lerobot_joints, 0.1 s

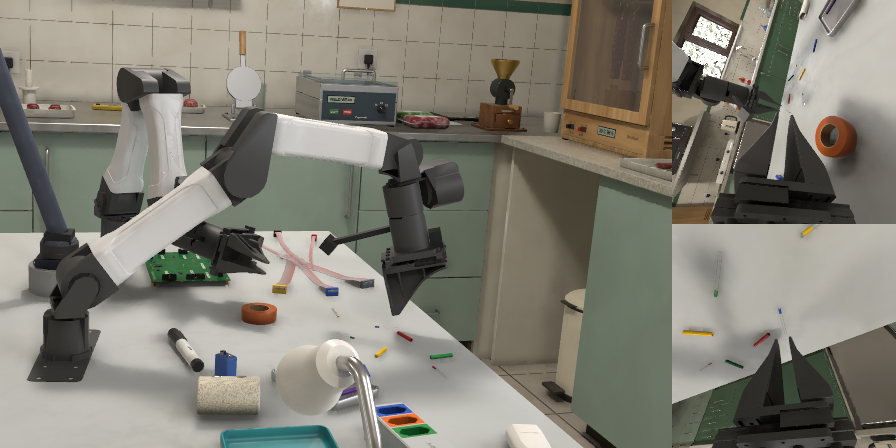R joints 15 55 43 70 97 25, 546 -171 838, 25 -6 -97, 19 98 -1, 14. L joints 63 28 136 -63 118 108, 332 -136 889, 82 -55 -16, -25 -10 -96, 15. Camera 262 -1534 1277, 13 97 -22, 99 -12 6
{"right_j1.pos": 15.1, "right_j2.pos": 54.7, "right_j3.pos": 42.6, "right_j4.pos": 69.6, "right_j5.pos": 96.9, "right_j6.pos": 25.4, "right_grip.pos": 19, "left_j1.pos": 63.0, "left_j2.pos": 27.9, "left_j3.pos": 135.9, "left_j4.pos": -63.4, "left_j5.pos": 118.4, "left_j6.pos": 107.9, "left_grip.pos": 20}

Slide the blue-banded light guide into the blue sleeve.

{"right_j1.pos": 15.2, "right_j2.pos": 54.9, "right_j3.pos": 42.5, "right_j4.pos": 69.4, "right_j5.pos": 96.9, "right_j6.pos": 25.6, "right_grip.pos": 19, "left_j1.pos": 63.0, "left_j2.pos": 27.9, "left_j3.pos": 135.9, "left_j4.pos": -63.4, "left_j5.pos": 118.4, "left_j6.pos": 107.9, "left_grip.pos": 20}
